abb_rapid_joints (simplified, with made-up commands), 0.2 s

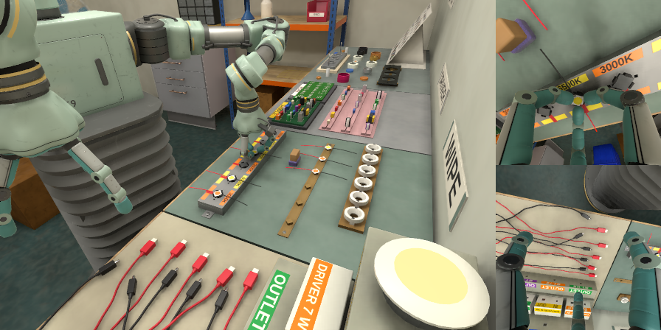R joints 100 34 -79 112 -122 128 125, 433 -132 224, 0 0 -100, 0 100 0, 142, tips 0 -82 147, 71 41 147, -71 41 147. L joints 80 71 -95 138 -138 108 -35, 312 332 29, -3 10 -99, 36 -93 -10, 17, tips 0 17 132, 14 -8 132, -14 -8 132. Torso joints 309. Base. Camera 837 -156 470, -62 55 -56, 69 72 -6
T_ROB_R: MoveAbsJ [100.0,33.6,-78.7,111.5,-121.6,128.1,124.7], v10, fine, tool0;
T_ROB_R: g_MoveTo 142.1;
T_ROB_R: Set_thumb [0.0,-81.8,146.7];
T_ROB_R: Set_index [70.7,40.8,146.7];
T_ROB_R: Set_middle [-70.7,40.8,146.7];
T_ROB_L: MoveAbsJ [80.3,70.9,-95.0,138.3,-138.2,108.1,-35.1], v10, fine, tool0;
T_ROB_L: g_MoveTo 17.2;
T_ROB_L: Set_thumb [0.0,17.3,132.0];
T_ROB_L: Set_index [14.3,-8.2,132.2];
T_ROB_L: Set_middle [-13.7,-8.3,132.5];
Set_torso [309.1];
Set_base [0.0,0.0,0.0];

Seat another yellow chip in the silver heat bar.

T_ROB_L: MoveAbsJ [80.3,70.7,-94.9,138.3,-138.2,108.1,-35.0], v10, fine, tool0;
T_ROB_L: g_MoveTo 15.4;
T_ROB_L: Set_thumb [0.0,16.9,131.5];
T_ROB_L: Set_index [13.9,-7.8,131.3];
T_ROB_L: Set_middle [-13.1,-7.6,131.5];
Set_base [0.0,0.1,0.0];
